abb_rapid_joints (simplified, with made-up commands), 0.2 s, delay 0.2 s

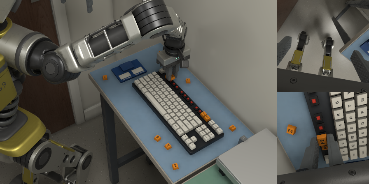R joints -32 134 -4 104 -54 45 128, 389 -417 52, 0 0 -100, -88 47 0, 17. L joints 102 13 -82 92 103 -101 80, 404 -3 206, 0 0 -100, 0 -100 0, 110. Torso joints 389. Base. Camera -493 -780 1025, 58 33 -75, 50 -87 0
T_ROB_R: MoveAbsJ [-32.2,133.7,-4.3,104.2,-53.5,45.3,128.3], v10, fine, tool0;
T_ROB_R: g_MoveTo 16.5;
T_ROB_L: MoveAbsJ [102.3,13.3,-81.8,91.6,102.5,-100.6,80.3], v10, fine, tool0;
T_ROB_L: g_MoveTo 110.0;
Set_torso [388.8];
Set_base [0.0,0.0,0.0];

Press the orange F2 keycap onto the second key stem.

T_ROB_R: MoveAbsJ [-31.7,133.3,-4.9,104.9,-54.0,43.9,128.5], v20, fine, tool0;
T_ROB_R: g_MoveTo 6.8;
